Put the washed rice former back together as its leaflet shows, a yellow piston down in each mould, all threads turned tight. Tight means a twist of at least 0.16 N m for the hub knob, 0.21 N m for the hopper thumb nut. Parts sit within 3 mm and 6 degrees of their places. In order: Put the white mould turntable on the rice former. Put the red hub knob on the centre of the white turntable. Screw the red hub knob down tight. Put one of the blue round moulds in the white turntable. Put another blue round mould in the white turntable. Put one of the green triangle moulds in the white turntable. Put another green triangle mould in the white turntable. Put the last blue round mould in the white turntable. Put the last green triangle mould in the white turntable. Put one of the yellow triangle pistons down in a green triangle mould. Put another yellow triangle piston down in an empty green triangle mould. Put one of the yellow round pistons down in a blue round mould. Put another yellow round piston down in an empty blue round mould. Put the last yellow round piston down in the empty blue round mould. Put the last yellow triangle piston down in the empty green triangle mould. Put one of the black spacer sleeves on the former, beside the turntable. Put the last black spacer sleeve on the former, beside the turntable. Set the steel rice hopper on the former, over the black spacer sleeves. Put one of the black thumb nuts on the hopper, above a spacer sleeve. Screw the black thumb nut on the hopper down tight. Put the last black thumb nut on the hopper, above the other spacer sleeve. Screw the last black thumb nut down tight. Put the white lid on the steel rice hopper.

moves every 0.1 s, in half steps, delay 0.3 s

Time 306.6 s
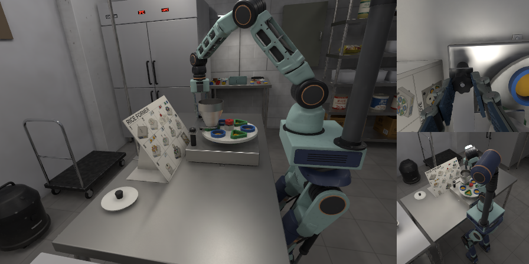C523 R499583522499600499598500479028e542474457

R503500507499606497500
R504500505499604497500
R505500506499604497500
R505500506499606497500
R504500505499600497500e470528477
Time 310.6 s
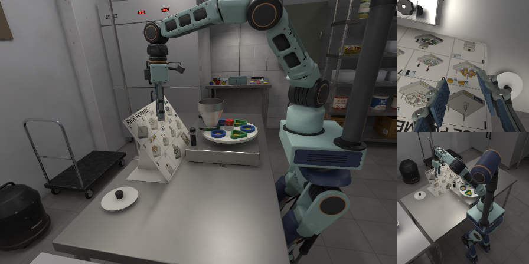C523 R454557442491600498528500404047e542478413

R436526424498480503500
R441550435498482503500
R448570449498484503500
R455584464498488503500
R457592470498490503500
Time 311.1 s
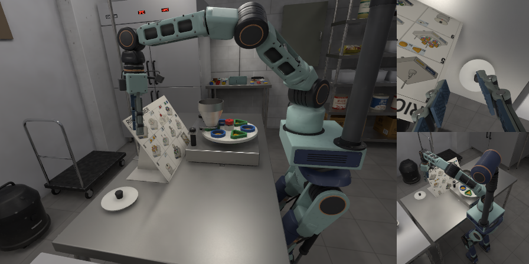C523 R437564420491599495547500412047e531491411

R458596473498490503500
R455598474499490504500
R457594475499490504500
R460586477498492503500
R467564484499494502500
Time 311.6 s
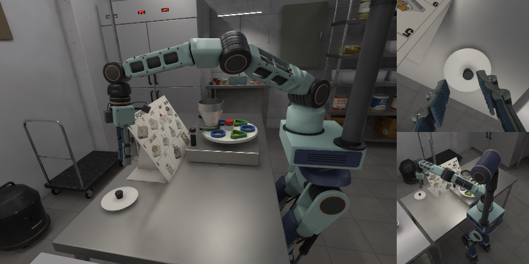C523 R425589411490599493556500417047e520509411

R478542490499496502500
R490520493
hold
hold
R501506498
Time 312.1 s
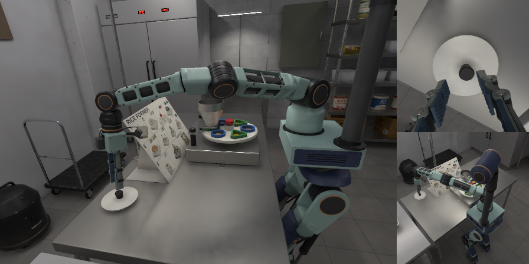C523 R418604406489599492561500420047e513525416

R502514494
R503524492
R505532493500498500500
R502534497
R499532497
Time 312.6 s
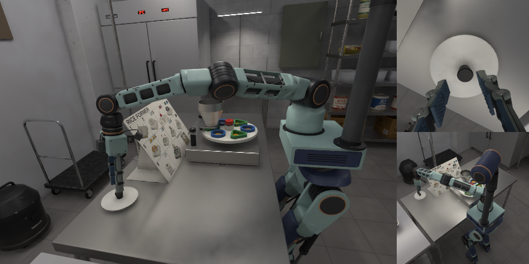C523 R419607405489599491560500420047e513526414

R500524500
R500516500
hold
hold
R500500500500500500460
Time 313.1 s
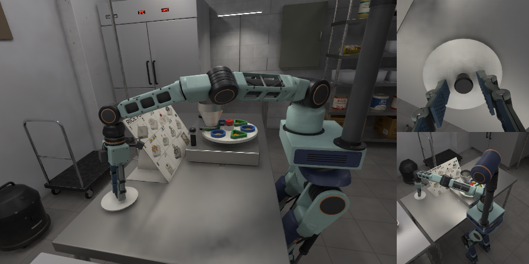C523 R419615405489599491561500421047e513529414

R500500500500500500460
R500500500500500500460
R500500500500500500463
hold
hold
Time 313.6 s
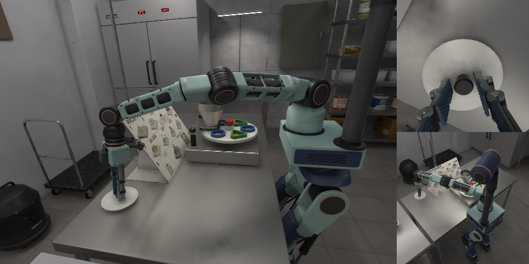C523 R419615405489599491561500421026e513529414

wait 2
R500488500
R503472499e506484492
R515452496e516460477
R532444493500496500500
R557446488502494501500
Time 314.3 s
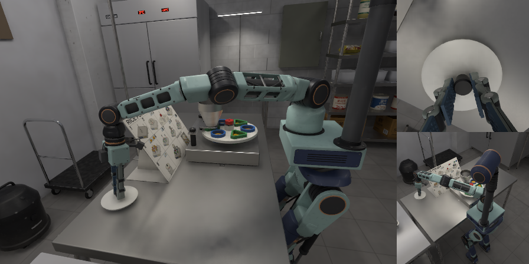C523 R419612405489599491561500421025e513527413

R581456485503490499500
R596460484501488498500
R604462487499488497500
R606460498501486498500
R600458511502484497500e572420491
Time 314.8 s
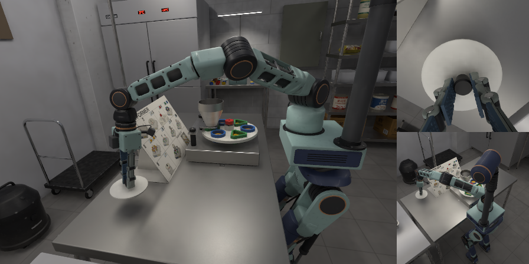C523 R436599402488599490566500425025e527503402

R594452526501482496500e568426508
R587450539499480497500
R577446554501480498500
R568444564502480497500
R558444574502480497500
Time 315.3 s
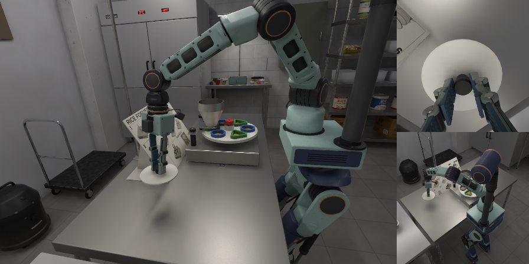C523 R462587406490599488577500436025e548480402

R548446582501480498500
R542446587499482497500
R539446591501482498500
R537446591501482498500
R535446590500480500500
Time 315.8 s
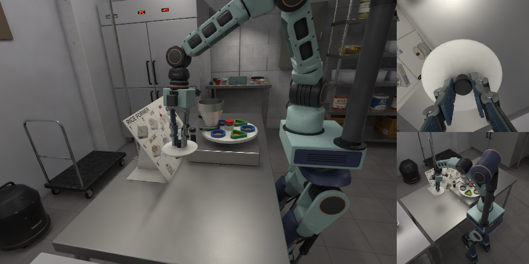C523 R479571428494599487588500453025e560466416

R533448593500480500500
R533448593501482498500
R532448590501482498500e514492529
R532450590501482498500
R533456593500482500500
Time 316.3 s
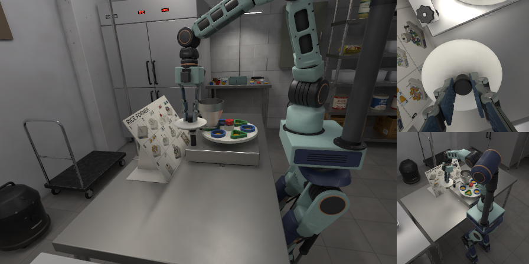C523 R488558451496599486595500468025e568459430

R535464597500480500500
R539478595501480498500
R540490596503480499500
R540498596500478500500
R538500589500480500500
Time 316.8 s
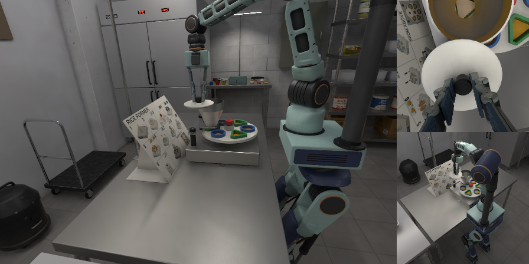C523 R498548476498599485599500486025e569458438

R529500567501486498500
R519498543503490499500
R509498518
hold
R500500500
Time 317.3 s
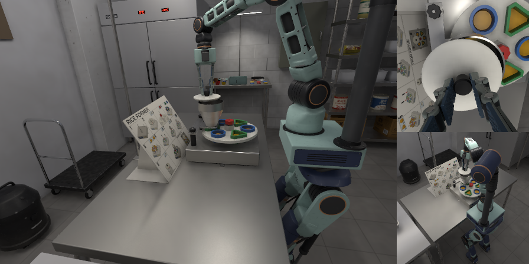C523 R507547497501599486600500502025e565460443

hold
R501500498
R503500495
R507502493
R512506489
R514510487
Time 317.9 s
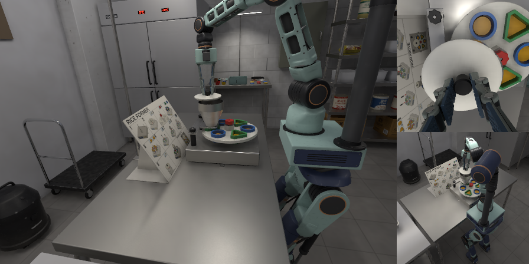C523 R507547497501599486600499502025e565460443

R511512491
R506512495
R501514498
R500514500
R500512500
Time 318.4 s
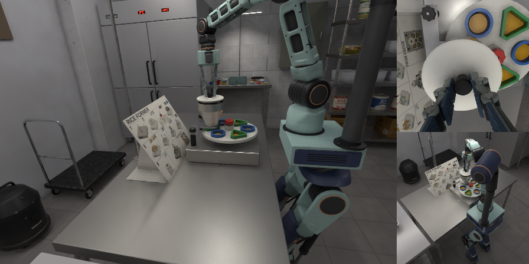C523 R510550495501599486600500502025e569458443

R500508500
hold
hold
R500504500500500500513
hold
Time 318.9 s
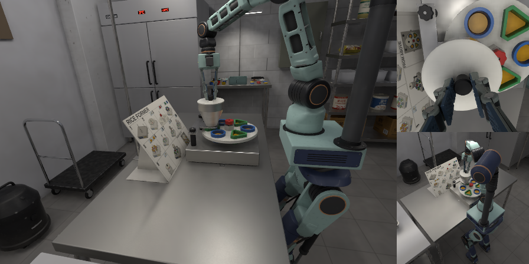C523 R510553495501599486600499502025e567459443

hold
hold
hold
hold
R500492500e495500494
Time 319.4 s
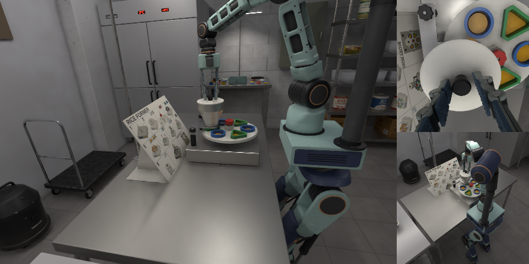C523 R510553495501599486600500502038e568459443

R500482500e499500494
R501466498e512496501
R507454497500500500512
R520448489
R532446478498500499528
R547446471
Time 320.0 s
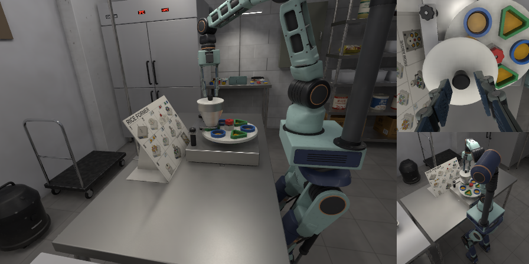C523 R511546494501599486600500502040e570458443

R554446467500500500523
R558448465
R554452467498500499516
R540464477
R525478485
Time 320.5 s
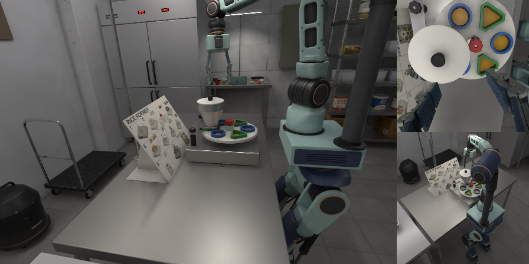C523 R525530486500599486600500502087e597454449

R512490494
R502498497
hold
hold
hold
